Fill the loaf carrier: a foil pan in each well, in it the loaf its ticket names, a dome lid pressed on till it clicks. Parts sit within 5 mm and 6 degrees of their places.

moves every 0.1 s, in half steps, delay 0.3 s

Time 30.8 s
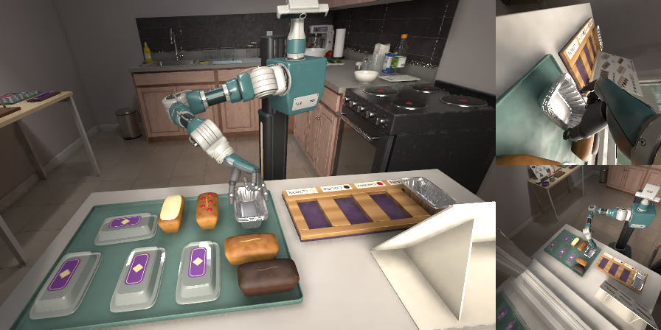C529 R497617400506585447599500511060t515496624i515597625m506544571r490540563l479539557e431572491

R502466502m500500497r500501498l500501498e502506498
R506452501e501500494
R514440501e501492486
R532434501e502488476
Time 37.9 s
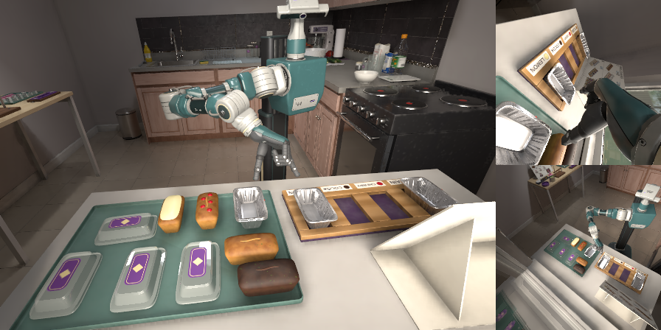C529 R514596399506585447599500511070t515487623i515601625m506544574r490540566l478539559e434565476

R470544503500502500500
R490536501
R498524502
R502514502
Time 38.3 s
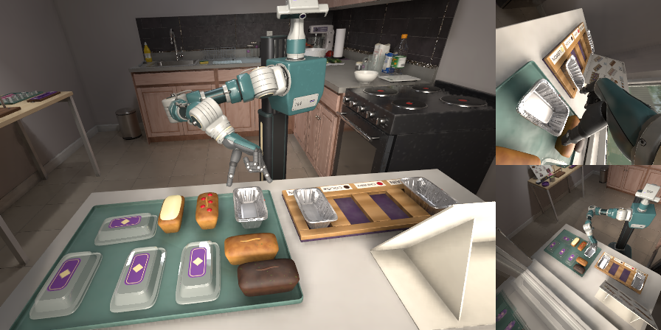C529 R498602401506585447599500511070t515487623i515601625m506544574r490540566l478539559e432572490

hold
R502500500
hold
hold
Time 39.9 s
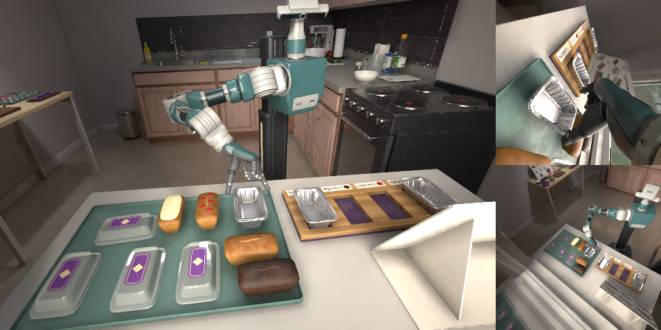C529 R497608401506585447599500511070t515487623i515602625m506544574r490540566l478539559e432573491

R502528502
R502520502
R502512502
R502506502
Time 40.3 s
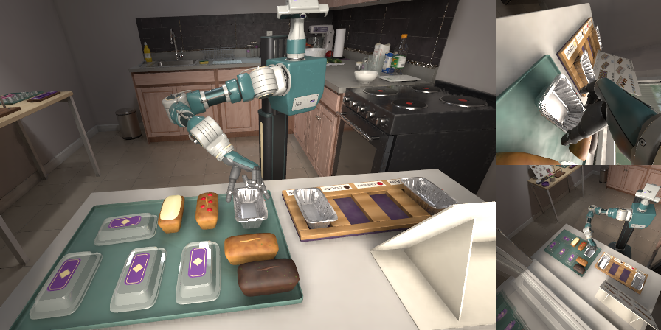C529 R497615400505585447599500511070t515487623i515602625m506544574r490540566l478539559e431572491

hold
hold
hold
hold
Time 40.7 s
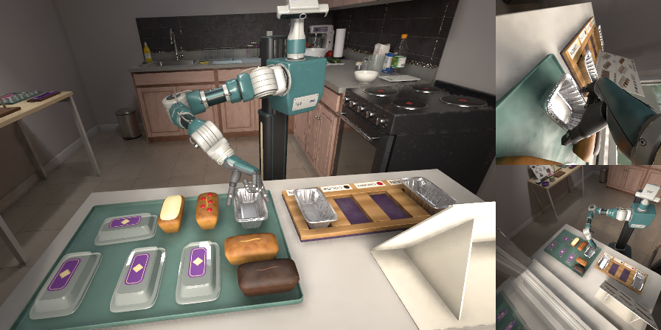C529 R497618401505585447599500511070t515487623i515602625m506544574r490540566l478539559e431572491

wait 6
Rt500509502i500497501
Rt500510502i500491501
Rt500509501i500490500
Rt500502500i500497500
Rt500507502i500500501m500500499r500500499l500500499
Rt500508502i500500501m500500497r500500497l501500497
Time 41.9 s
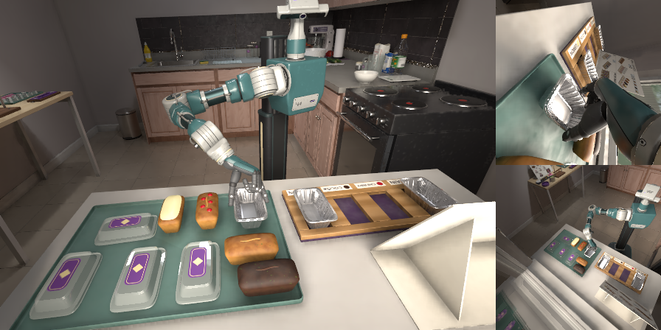C529 R497618400505585447599500511062t515494624i515598626m506544574r490540566l478539559e431572491

Rt500510501i500494501
Rt500507500i500491501m500500497r500500497
R502496502m500500497r500500497l500500498
R502488502i500493502m500500497
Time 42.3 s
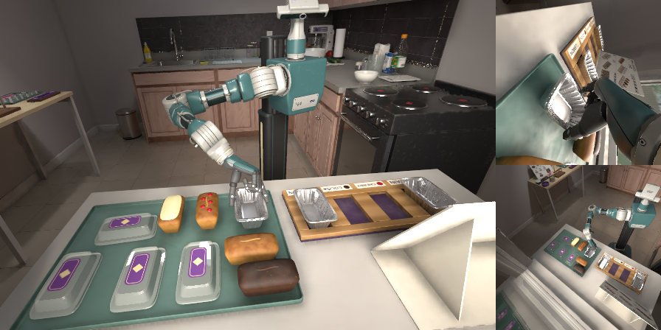C529 R497618400505585447599500511061t515496625i515600625m506544572r490540564l479539558e431572491

R500480502m500500497r500501498l500501498
R502466502e502504498
R504452502e503504494
R516438501m500500499r499501499l500501499e501496488
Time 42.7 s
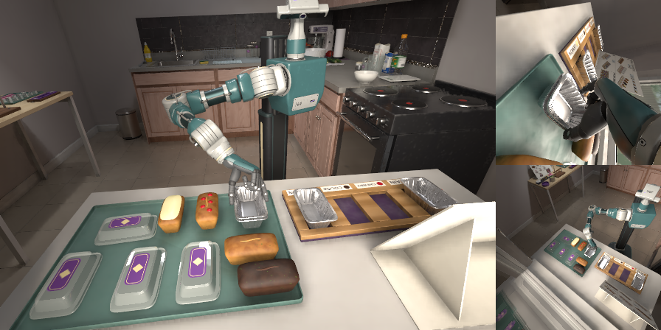C529 R497616400505585447599500511060t515497624i515598626m506544569r490540561l479539555e431572492

R532432503e504488472
R564436501e506478456
R592450502e509470441
R610468501502498500500e514462427
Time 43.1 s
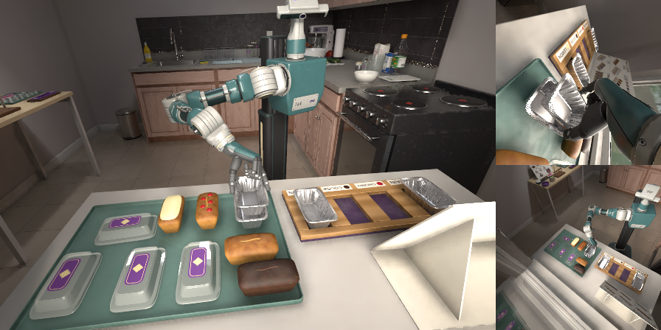C529 R499605400505585447599500510059t515497624i515598626m506544567r490541560l479541554e432572491

R616484502
R620494502
R620498504
R620500504498498500500
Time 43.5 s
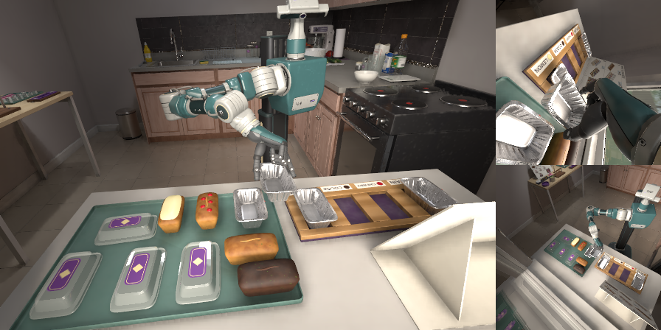C529 R519596400505585448599501511059t515497624i515598626m506544567r490541559l478541554e434566478

R618500504
R614502504
R606502503e575456424
R592506504
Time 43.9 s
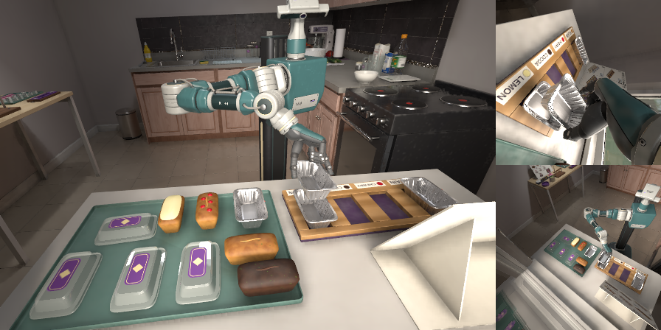C529 R545596401506585448599501512059t515497624i515598626m506544567r490541559l478541554e443554458

R576508502
R556518503500498500500
R536524503
R516524501
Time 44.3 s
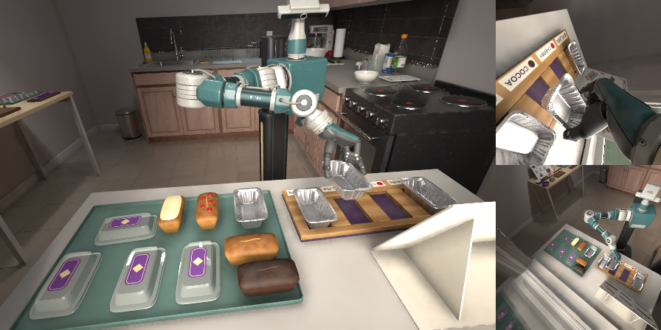C529 R567597401506585448599501512059t515497624i515598626m506544567r490541559l478541554e459545441

R504518502
hold
R502504502
R502502502
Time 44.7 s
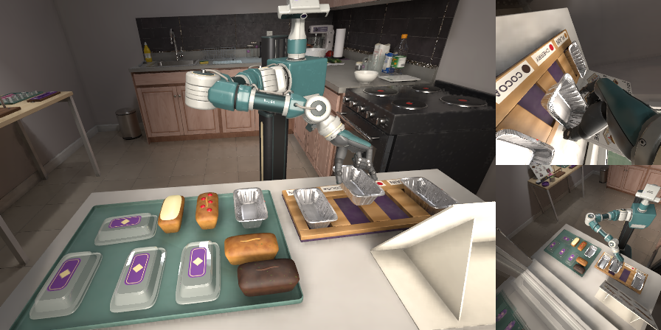C529 R573602401506585448599501513059t515497624i515598626m506544567r490541559l478541554e467544435

hold
hold
hold
hold
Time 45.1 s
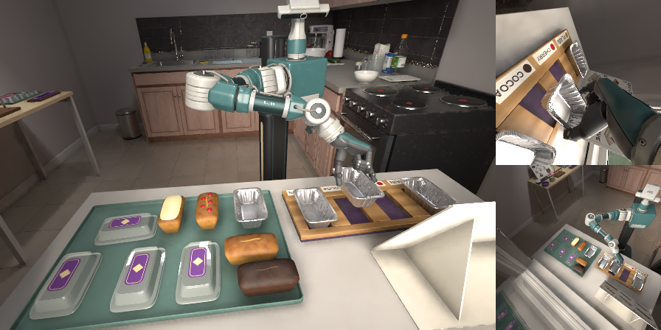C529 R573603401506585448599501513059t515497624i515598626m506544567r490541559l478541554e467544435

R500506504
R500516502500502500500
R500528500
R500538500498502500500
R500542502
R500540502500502500500
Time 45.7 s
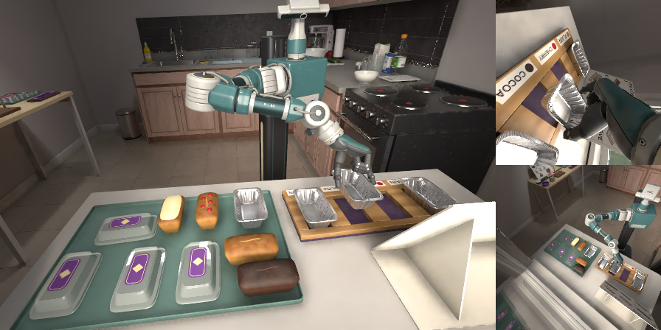C529 R573606401506585448599501512059t515497624i515598626m506544567r490541559l478541554e467545434

R500532502
R502524502
R502516502e502504498
R500510502e504496498
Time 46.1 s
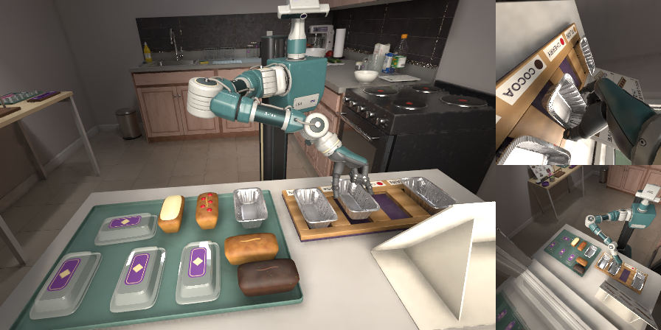C529 R573615401505585448599501511059t515497624i515598626m506544567r490541559l478541554e468549433

R500504502e500498500
hold
hold
hold
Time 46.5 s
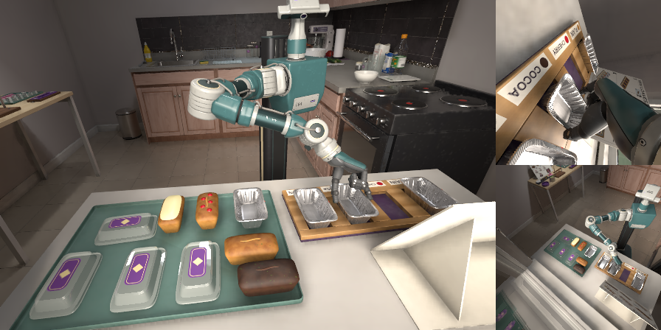C529 R573618401505585448599501511059t515497624i515598626m506544567r490541559l478541554e469550433

Rt499505501i500496501
Rt500502500i500499500
Rt500499500i500501500
Rt500498500i500501500
Rt500498500i500501500
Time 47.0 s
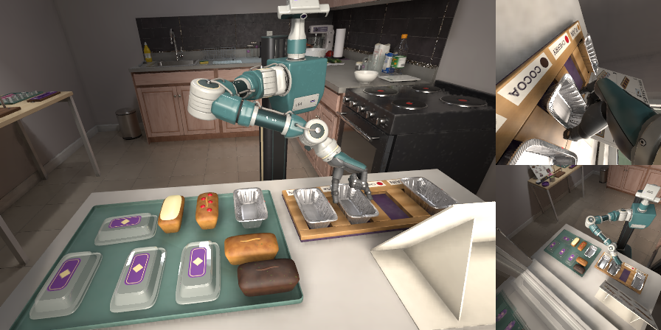C529 R573618401505585448599501511060t515497624i515599626m506544567r490541559l478541554e469550433

Rt500498500i500501500
Rt500494499i500504499m500500501r500500501l500500501
Rt500493499i500504499m500500504r500500502l501498503
Ri500504499m500500506
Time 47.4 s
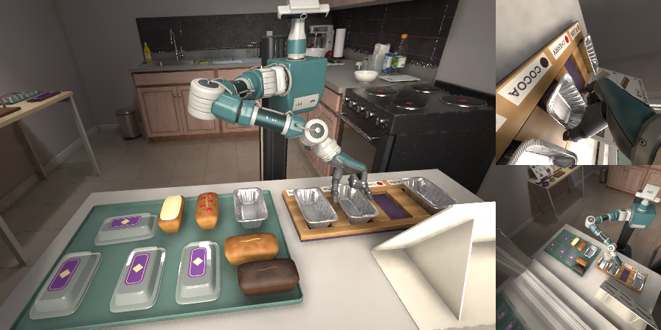C529 R573618401505585448599501511063t515494624i515600625m506544567r490541559l478541554e469550433

Rr500500502l501499504
Rm500500504r500500502l500500503
Rt500501500r500500502l500500502
Ri500501500r500500502l500500502
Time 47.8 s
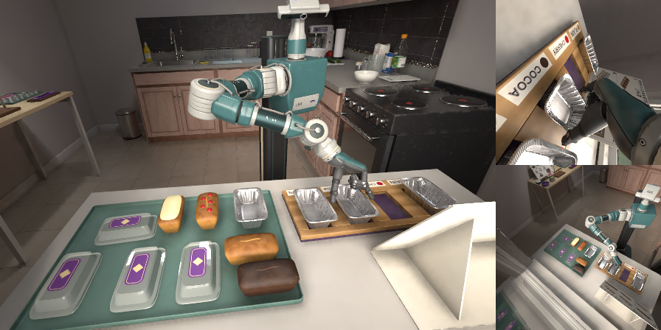C529 R573618401505585448599501511072t515487623i515604624m506544571r490541561l479539556e469550433

Rr500500502
hold
Rr500499501
Rr500499501
hold
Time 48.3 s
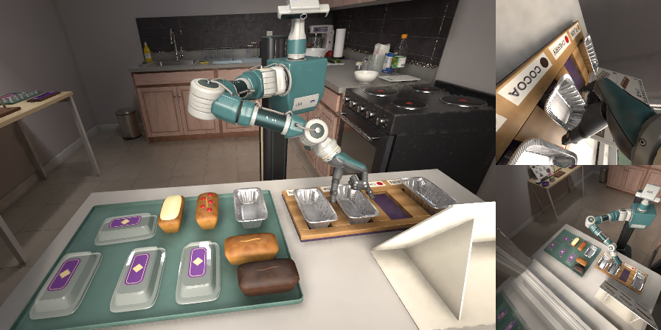C529 R573618401505585448599501511071t515488623i515604624m506544574r490540565l478539560e469550433

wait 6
R502496504
R502486504
R500474502
R498454502
R492434503
R465424505
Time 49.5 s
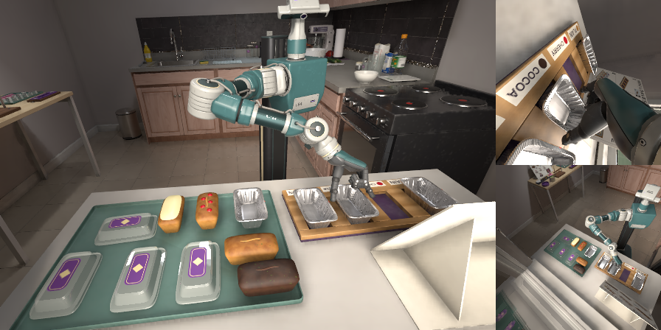C529 R573616401505585448599500511071t515488623i515604624m506544574r490540566l478539560e469549433

R431426504
R399444503
R381466504
R373486503500500500500
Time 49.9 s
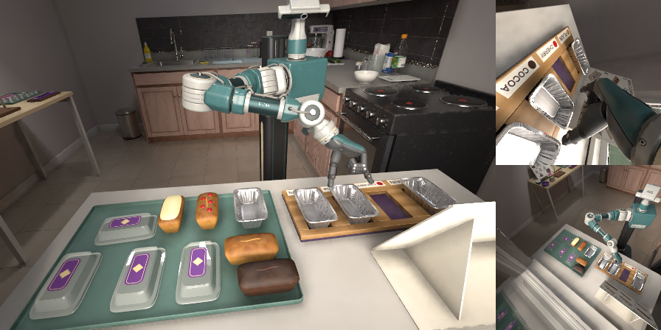C529 R568602401505585447599501511071t515488623i515604624m506544574r490540566l478539560e464546437

R373496503
R373500501500500500500e439562607
R371502501
R373506501500502500500
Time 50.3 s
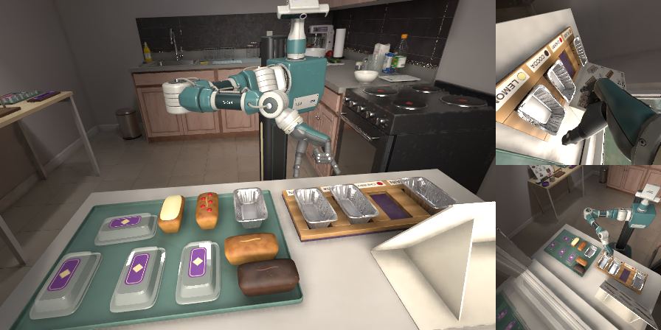C529 R538596401506585447599500511071t515488623i515604624m506544574r490540566l478539560e441556461

R377514502
R393522503e486542573
R413530503e493536556
R444542501
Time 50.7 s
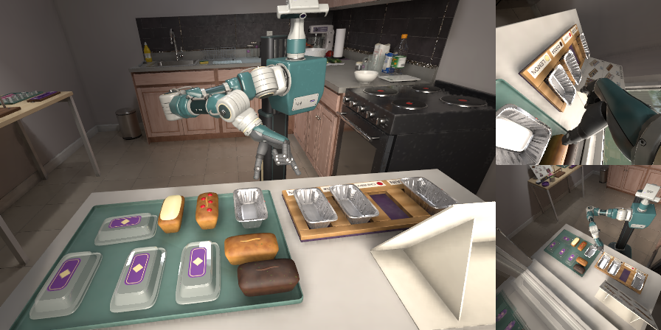C529 R515596401506585447599499510071t515488623i515604624m506544574r490540566l478539560e434566477

R470546499
R488538499
R498524500
R502514502
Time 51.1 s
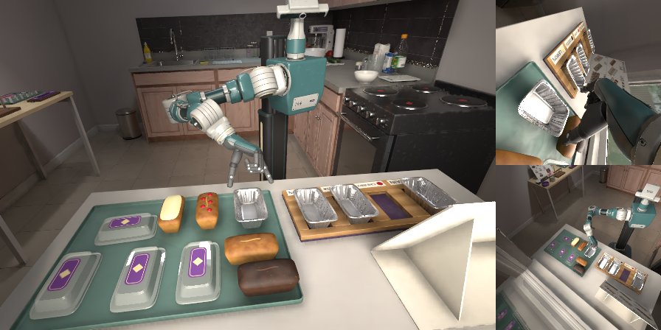C529 R498604401506585447599499510071t515488623i515604624m506544574r490540566l478539560e432573490

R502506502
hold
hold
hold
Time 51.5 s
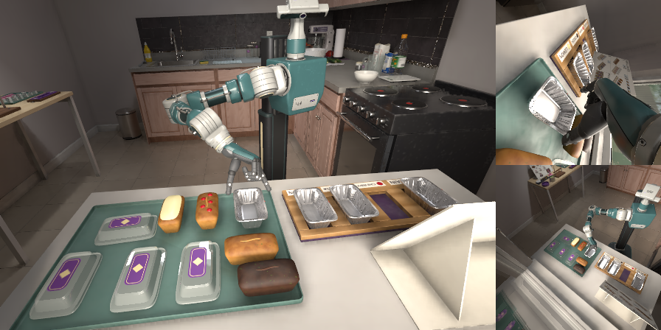C529 R498609401505585447599500510071t515488623i515604624m506544574r490540566l478539560e432573491

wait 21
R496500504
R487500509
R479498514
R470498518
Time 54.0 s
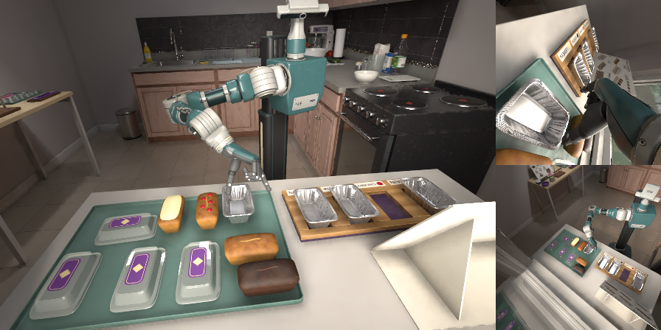C529 R498609401505585447599500510071t515488623i515604624m506544574r490540566l478539560e432573491

R468500519
R472498518e502518526
R481498512500498500500
R487500507
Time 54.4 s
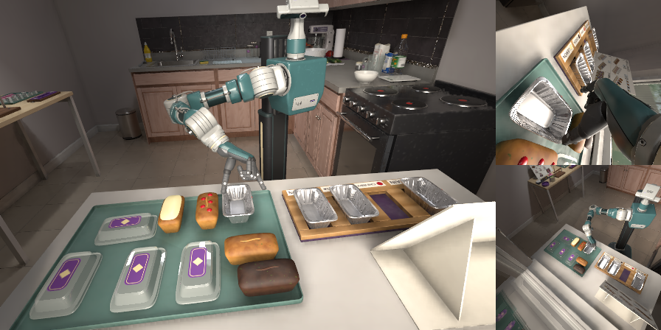C529 R493609403505585447599500510071t515488623i515604624m506544574r490540566l478539560e431575496

hold
R500502502
hold
hold
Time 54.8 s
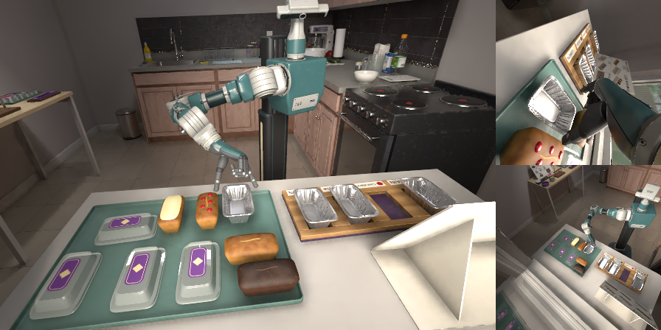C529 R488609406506585447599500511071t515488623i515604624m506544574r490540566l478539560e432577500

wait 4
R504506502
R504516502
R506528503
R508536503500502500500
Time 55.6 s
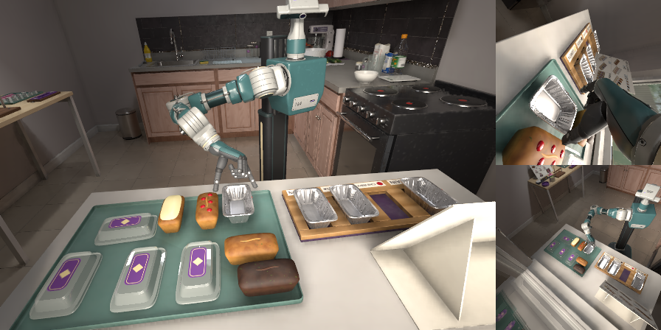C529 R488609406506585447599500511071t515488623i515604624m506544574r490540566l478539560e432577500

R506534503
R502528502
R502520502
R502514500
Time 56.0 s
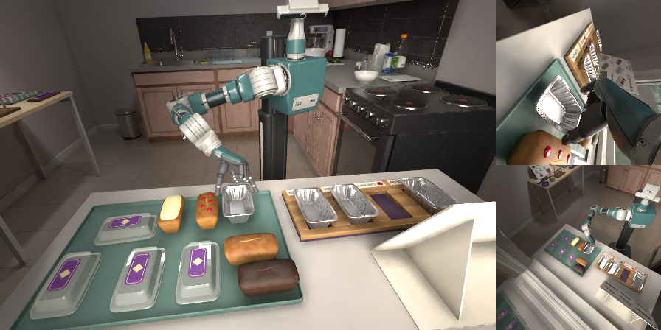C529 R489615406506585448599500510071t515488623i515604624m506544574r490540566l478539560e432577501

hold
hold
R502498502t501499500
hold
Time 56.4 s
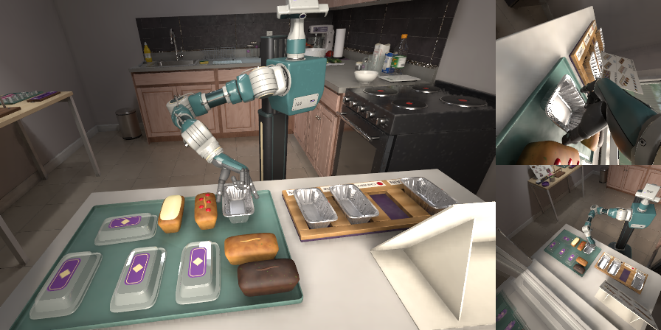C529 R489620406506585447599500510071t514488623i515604624m506544574r490540566l478539560e432578501

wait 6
Rt499502501i500499501
Rt499510501i500494501
Rt500509501i500488501
Rt500511501i500493501
Rt501502502i500497501
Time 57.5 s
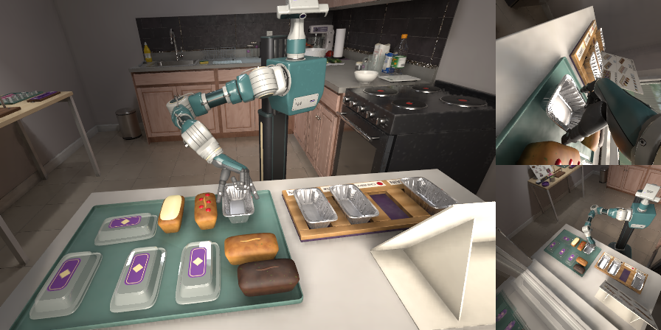C529 R489620406506585447599500510070t515488623i515603624m506544574r490540566l478539560e432578502

Rt501506503i501494502m500500498r500500498l500500498
Rt501504502m500500497r500500497l501500497
Rt500504501i500492502m500500497
Ri500494501m500500497r500500497l501501497
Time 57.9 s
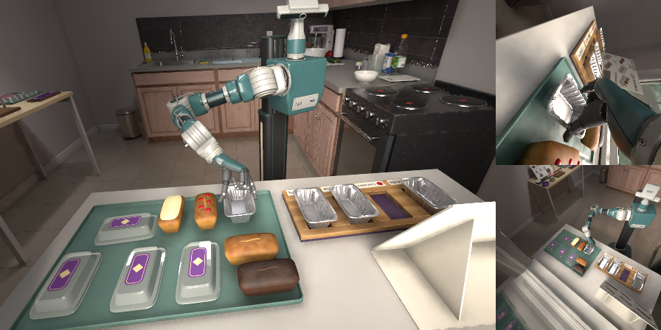C529 R489619406506585447599500510063t515494624i515600625m506544574r490540566l478539560e432578502

R502492500
R502482500t499506501m500500497r500501497l500500498
R502468502i500496500m500500497l500500498e500502500
R502452502e500502496
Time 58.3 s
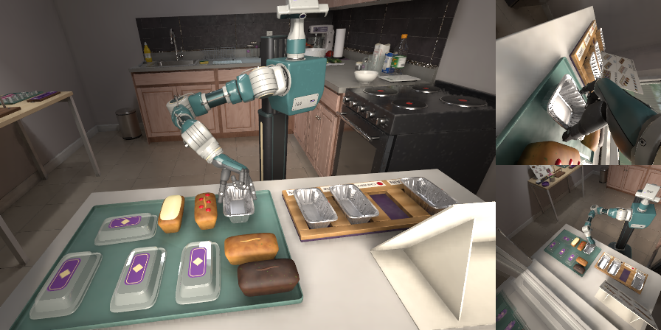C529 R489619406506585447599500510062t515493625i515596626m506544570r490540562l479540556e432578502

R512436501e499494488
R530424501e498486476
R560428499e500480458
R592442500500498500500t501504501i500495501m500501499r500501499
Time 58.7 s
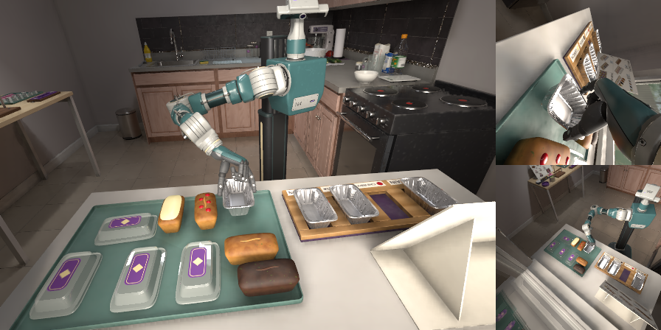C529 R489611406506585447599500510061t514494625i515597625m506544567r490541560l479540554e432578501

R614462500
R625480499
R629492499
R629498499
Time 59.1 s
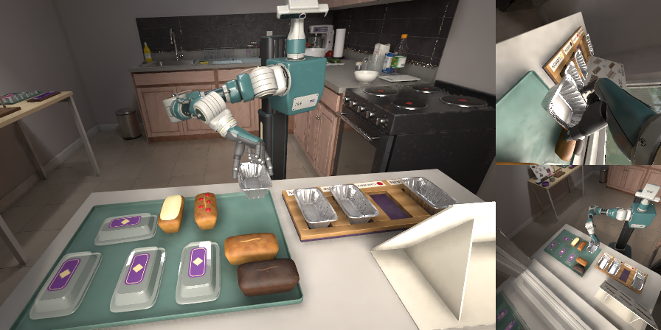C529 R504597406506585447599500511062t514494625i515597625m506544567r490541559l479540554e431573493

R629500499500498500500
R630500501
R630498501
R628498501e583444397
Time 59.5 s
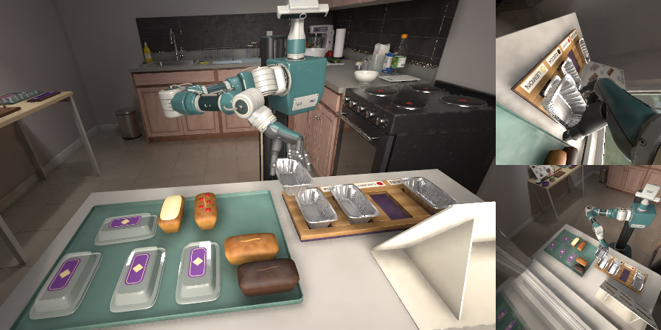C529 R531596406506585448599500511062t515494625i515597625m506545566r490542559l479540554e435561472

R629498499e599440402
R629498499
R626500501498498500500
R622500500
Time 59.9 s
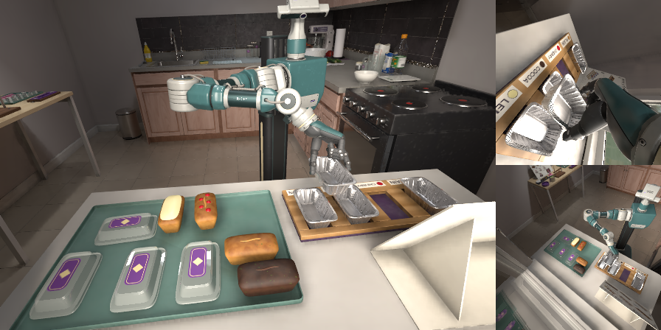C529 R559596405506585448599500512062t515494625i515597625m506545566r490542559l479540554e451549448

R612502500
R598506498
R578512499e574494474
R556520499
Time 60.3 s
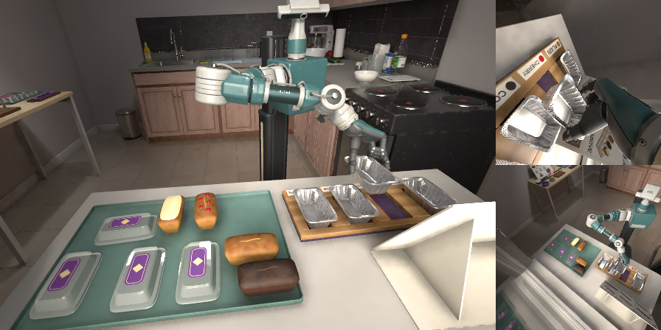C529 R586596405507585448599500513062t515494625i515597625m506545566r490542559l479540554e475540430

R534522499
R514524501t499504501l500501500
R502518502
hold
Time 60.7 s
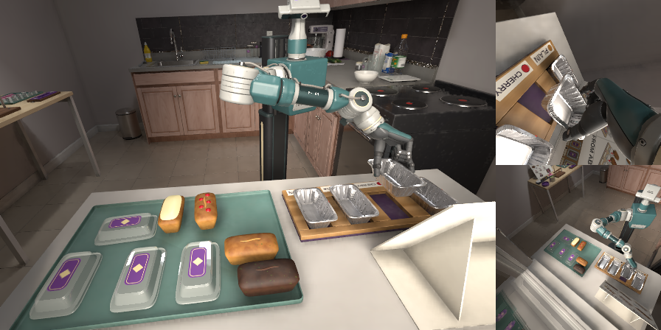C529 R602600405507585447599500513062t515494625i515597625m506545566r490542559l479540554e493539424

R500502502t499506501i500494501
hold
hold
R500500502
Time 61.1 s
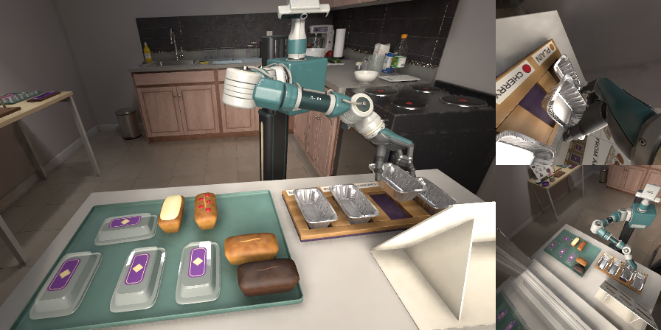C529 R603603405507585447599500513062t514494625i515597625m506545566r490542559l478541554e495541423

R500506502
R502516502t501505501
R502532502
R502542500
R502546500
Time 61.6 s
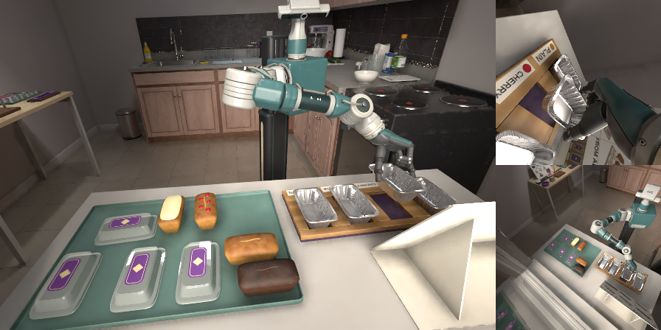C529 R602604405507585447599500513061t514494625i515597625m506545566r490542559l478541554e495541423

R502542502
R500534502
R500526502
R500518502500502500500
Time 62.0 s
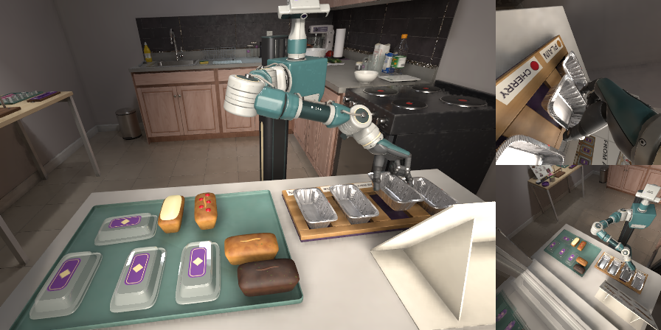C529 R603612404507585447599500513061t514494625i515596625m506545566r490542559l478541554e496546422

R502510502
R502506504
hold
hold
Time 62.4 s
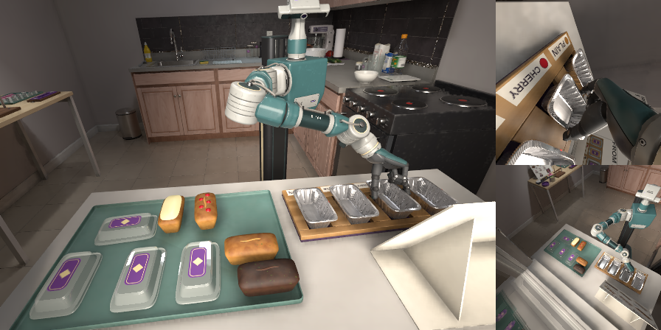C529 R603618404507585447599500512061t515494625i515596625m506545566r490542559l478541554e497551422

R500498502
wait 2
Rt500502501i500497501
Rt499500500i500499500
Rt500499500i500501500
Rt500499500i500502500
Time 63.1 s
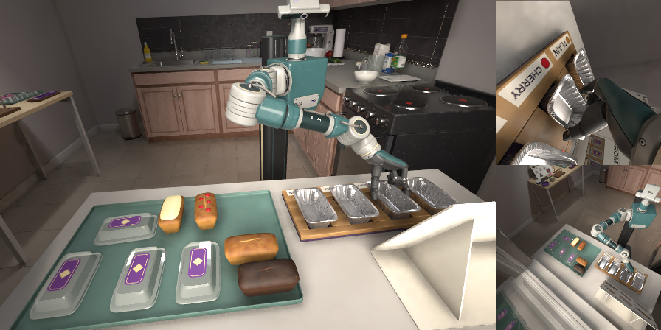C529 R603619404507585447599500512061t515494625i515596625m506545566r490542559l478541554e497551422

Rt500499500i500502500
Rt500498499i500503500
hold
Ri500503500m500500501r500500501l500500501
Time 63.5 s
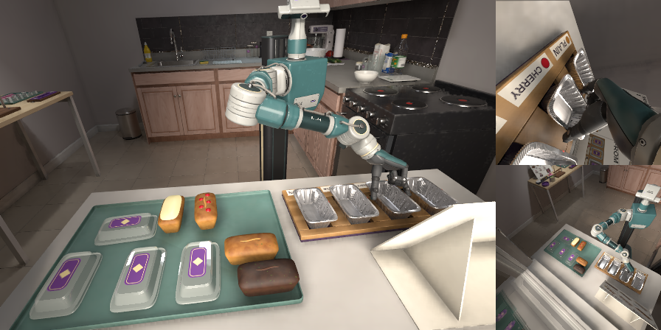C529 R603619404507585447599500512065t514492624i515599625m506545566r490542559l478541554e497551422

Rm500499504r500500502l500498503
Rm500499505
Rt501501501m500500505r500500502l501499504
Rm500500504r500500502l501499502
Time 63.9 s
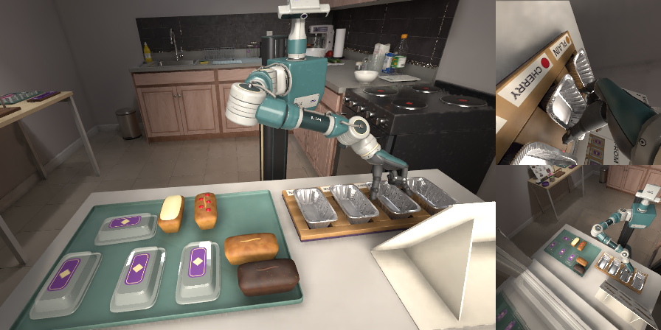C529 R603619404507585447599500512068t514490623i515602625m506545567r490542559l478541554e497551422

R500492502m500500503l501500502
R500480502r500500502l500500502e498484502
R500462504e500474502
R500444504r500500502e496466504
